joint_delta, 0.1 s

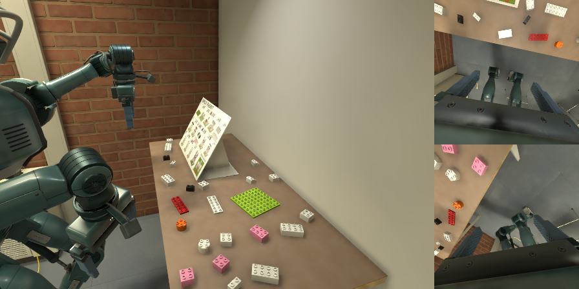R joints 67 84 -62 111 -78 88 -116, 379 -364 906, 1 26 -97, -59 -78 -21, 110. L joints 114 23 -89 96 -66 98 -105, 413 51 1052, 0 0 -100, 0 -100 0, 110. Torso joints 316. Base. Camera 482 -776 1287, 26 88 -39, 96 -28 0

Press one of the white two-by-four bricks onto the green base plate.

R619460379505483505519500 L502499501499501501500500 T499 B500500500
